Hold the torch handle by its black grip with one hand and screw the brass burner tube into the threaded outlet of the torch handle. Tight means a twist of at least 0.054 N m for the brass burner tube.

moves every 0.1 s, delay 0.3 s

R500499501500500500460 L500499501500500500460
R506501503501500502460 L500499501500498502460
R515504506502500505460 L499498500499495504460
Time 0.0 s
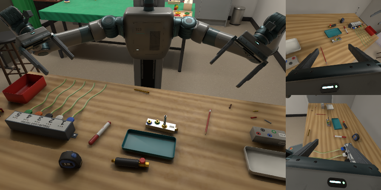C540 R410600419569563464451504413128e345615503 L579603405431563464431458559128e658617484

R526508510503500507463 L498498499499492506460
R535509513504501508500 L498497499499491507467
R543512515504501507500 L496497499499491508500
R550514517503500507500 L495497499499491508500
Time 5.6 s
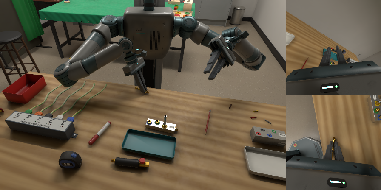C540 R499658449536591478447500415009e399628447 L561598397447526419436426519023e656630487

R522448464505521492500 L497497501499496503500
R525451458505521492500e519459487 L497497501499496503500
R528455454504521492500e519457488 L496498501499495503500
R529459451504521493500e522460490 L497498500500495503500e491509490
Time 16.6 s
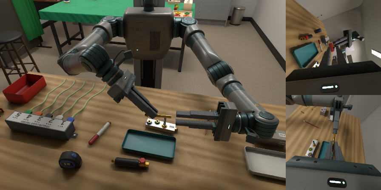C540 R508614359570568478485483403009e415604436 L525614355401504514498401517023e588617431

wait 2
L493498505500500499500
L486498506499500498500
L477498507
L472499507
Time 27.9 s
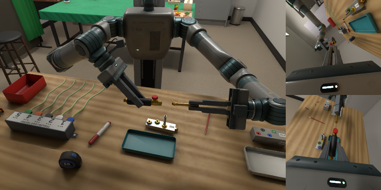C540 R497612372564573477481486403027e402603441 L537607364402507518496583444008e604616436

L479500508
L476501509500499500500
L482500507
L490500505
R500499501 L495499503
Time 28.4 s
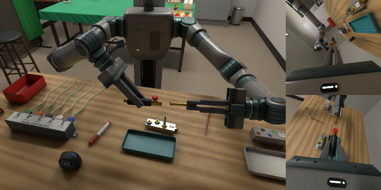C540 R497612372564573477481486403027e402603441 L534607365402508518497583444008e605618437

hold
hold
L499499501
hold
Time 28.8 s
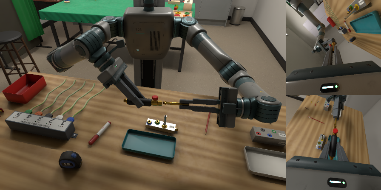C540 R497612372564573477481486403027e402603441 L529608366402508517497583444008e606620438

L497500501
L495500502
L493500503
L494499503496500501500
L495498503477501504500
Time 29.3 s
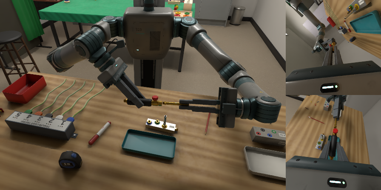C540 R497612372564573477481486403027e402603441 L529608366402508517497583444008e605620438

L496498503456503508500
L496498503440504511500
L496499502433505513500
L496499502431505513500
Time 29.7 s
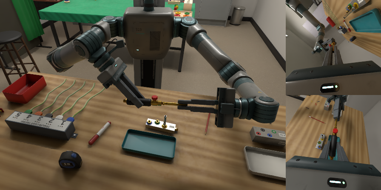C540 R497612372564574477482486403027e402603441 L528608366402508517496579438008e605621438

L496499502430505513500
L496499503430505513500
L496499503430505513500
L496499502430505513500
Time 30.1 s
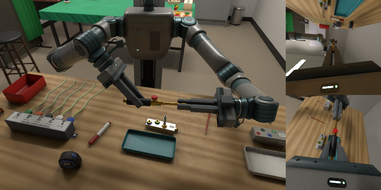C540 R497612372564574477482486403027e402603441 L528608366402508517484516403008e603623437

L497499502430505513500
L497499502430505513500
L497499502431505513500
L496499502431505513500
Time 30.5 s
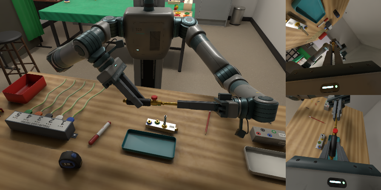C540 R496612372564574477482485403027e402603441 L527608367402508517482438424008e601626437

L496499502430505513500
L496499502430505513500e486505497
L496499502430505513500e486505497
L496499502430505513500
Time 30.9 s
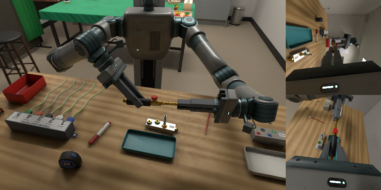C540 R496612372564574477482486403027e402603441 L528608367402508517491401495008e598627437

L497499502430505514500
L497499503431505514500
L497498503431505513500
L497498503430505513500
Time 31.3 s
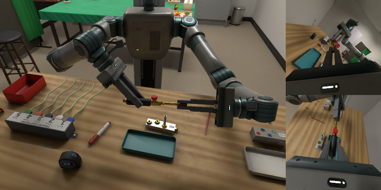C540 R496612372564573477482485403027e402603441 L527608366402508517506428570008e595629436

L496498502430506513500
L496499502430506513500
L496499502430506513500
L496498503430505513500
